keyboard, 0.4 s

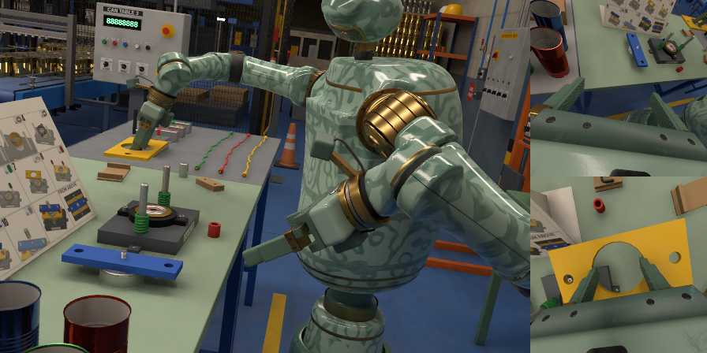R -277 313 1344, -34 94 2, 6 0 100, 68. L 49 255 673, -67 59 45, 47 -14 87, 110. Base. Camera 470, 3 25 97, 99 -13 0

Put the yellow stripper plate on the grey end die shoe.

R> d39 r17 s84 e1 z21
